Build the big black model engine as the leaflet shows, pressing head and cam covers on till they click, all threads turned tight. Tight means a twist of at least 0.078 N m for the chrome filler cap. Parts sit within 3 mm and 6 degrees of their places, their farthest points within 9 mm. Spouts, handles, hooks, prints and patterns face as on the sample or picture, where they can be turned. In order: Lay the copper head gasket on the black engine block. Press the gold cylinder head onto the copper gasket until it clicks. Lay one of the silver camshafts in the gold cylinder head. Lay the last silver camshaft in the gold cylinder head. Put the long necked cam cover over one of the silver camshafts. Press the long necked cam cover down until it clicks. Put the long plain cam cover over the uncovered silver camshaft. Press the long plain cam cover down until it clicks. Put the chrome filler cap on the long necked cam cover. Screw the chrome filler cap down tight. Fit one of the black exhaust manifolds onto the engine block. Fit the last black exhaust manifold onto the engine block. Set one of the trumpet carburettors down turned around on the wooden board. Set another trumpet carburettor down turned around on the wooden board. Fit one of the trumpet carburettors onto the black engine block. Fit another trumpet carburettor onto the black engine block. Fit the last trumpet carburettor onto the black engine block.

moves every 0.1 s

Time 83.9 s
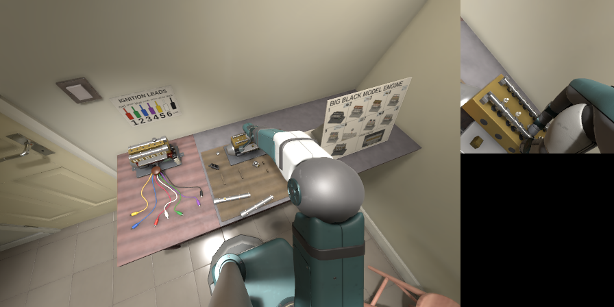C560 R523665370515598513468492594001t515534625i516557626m506544571e535558270 E571560

Rt500498500i500502500
Rt500496500i499504500
hold
Rt500499500i499504500m500500501
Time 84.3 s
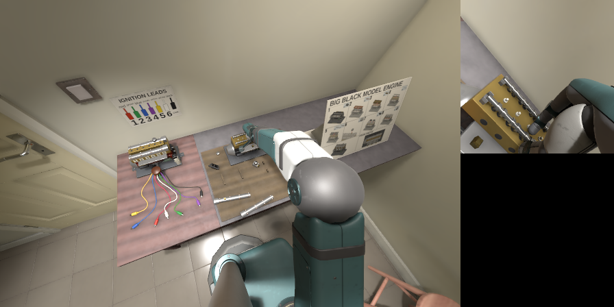C560 R523665370515598514468492594006t515531625i516560626m506544571e535558270 E571560

Rm500500502
hold
R500497500i500502500
R499492499
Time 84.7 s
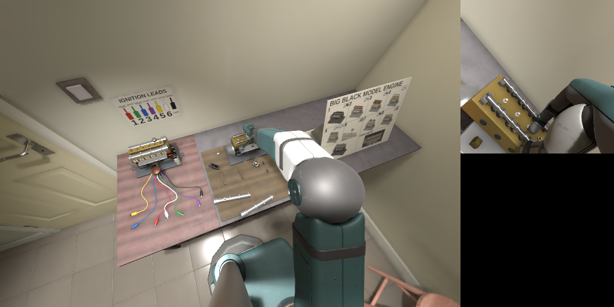C560 R523664370515598514468492594006t515531625i515561626m506544573e535558269 E571560

R498487498
R497484497500499500500m500500501
R497483497i500499500
R497483497t500501500
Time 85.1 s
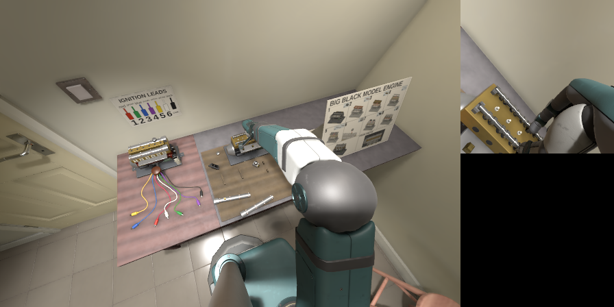C560 R522658369515598514467492594006t515532625i516562626m507544574e535555266 E571560

R498488498
R499493499
hold
hold
hold
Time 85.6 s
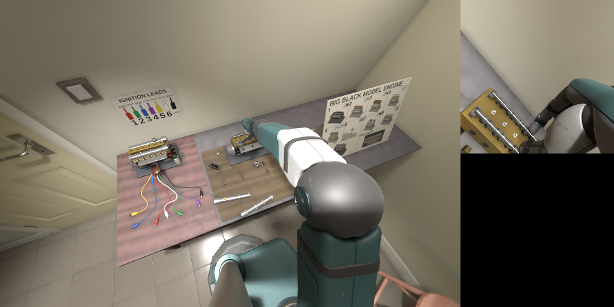C560 R522655369515598514467492594005t515532625i516561626m507544574e535553265 E571560

Rt500498500i500503500m500500501
Rt500489502i500514502m499501510
Rt500474502i502528502m498509532
Rt500463499i505535500m498541548
Rt500465497i504531497m499554541
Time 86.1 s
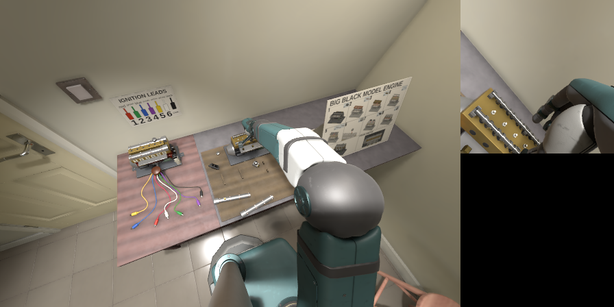C560 R522655369515598514467492594044t515510627i517587628m505552606e535553265 E571560

Ri506519496m502548519
Rm502530503
Rm502514499
hold
